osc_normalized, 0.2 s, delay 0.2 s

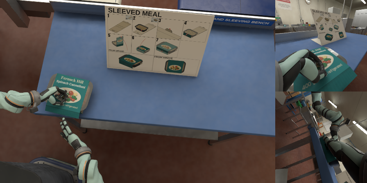R 418 -219 889, 53 21 -82, 41 78 46, 25, tips 47 87 63, 23 120 81, 4 129 85. L 529 -140 946, -8 -71 -70, -99 11 0, 0, tips 16 -34 89, 16 -41 91, 6 -38 53. Base. Camera 363 -505 1963, 28 8 -96, 30 -95 1

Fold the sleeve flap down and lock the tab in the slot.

[0.029, 0.017, -0.036, 0.004, 0.011, -0.002, 0.38, 0.000, 0.000, 0.000, 0.000, 0.000, 0.000, 0.000, 0.000, 0.000, 0.000, 0.000, 0.000, 0.000, 0.000, 0.000, 1.00, 0.000, 0.000, 0.000, 0.000, 0.000, 0.000, 0.000, 0.000, 0.000, 0.000, 0.000, 0.000]
